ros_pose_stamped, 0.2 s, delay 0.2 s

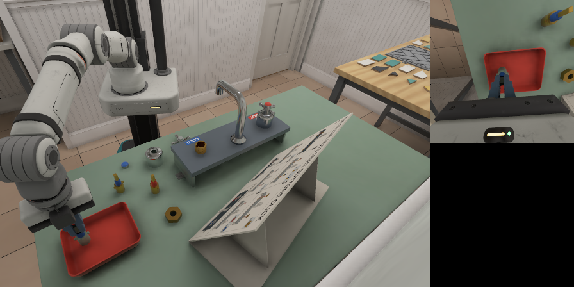R 794 -34 902, 0 0 -100, -42 91 0, 8. Camera 1096 201 1414, -72 15 -68, 16 99 5
pose: {position: {x: 0.7944, y: -0.0341, z: 0.9020}, orientation: {x: 0.213, y: -0.977, z: 0.000, w: 0.001}}
gripper: {position: 0.0075}

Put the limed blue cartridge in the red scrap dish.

pose: {position: {x: 0.7945, y: -0.0341, z: 0.8845}, orientation: {x: 0.214, y: -0.977, z: 0.000, w: -0.001}}
gripper: {position: 0.0070}
